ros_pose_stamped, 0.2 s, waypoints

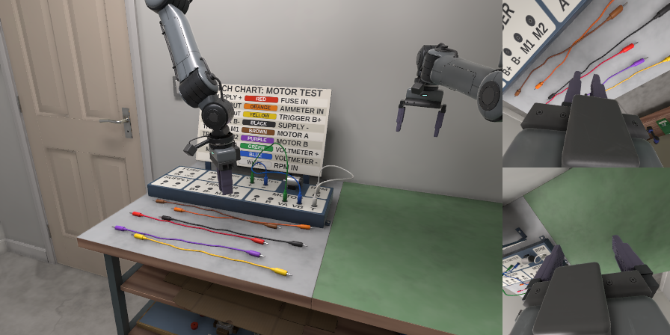R 369 -78 1121, 1 2 -100, 1 -100 -2, 94. L -59 337 987, 6 -4 -100, -61 -79 0, 22. Base. Camera -732 -156 1353, 80 49 -34, 52 -85 1
right_pose: {position: {x: 0.3693, y: -0.0780, z: 1.1214}, orientation: {x: -1.000, y: -0.007, z: -0.003, w: 0.011}}
right_gripper: {position: 0.0940}
left_pose: {position: {x: -0.0589, y: 0.3374, z: 0.9875}, orientation: {x: 0.946, y: -0.323, z: 0.038, w: 0.011}}
left_gripper: {position: 0.0221}
base: {forward: 0.0000, left: 0.0000, turn_left: 0.000}

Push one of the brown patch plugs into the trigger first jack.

right_pose: {position: {x: 0.3688, y: -0.0787, z: 1.1208}, orientation: {x: -1.000, y: -0.004, z: -0.002, w: 0.008}}
left_pose: {position: {x: -0.0628, y: 0.3820, z: 0.9875}, orientation: {x: 0.920, y: -0.388, z: -0.044, w: -0.019}}
base: {forward: 0.0002, left: -0.0001, turn_left: 0.000}
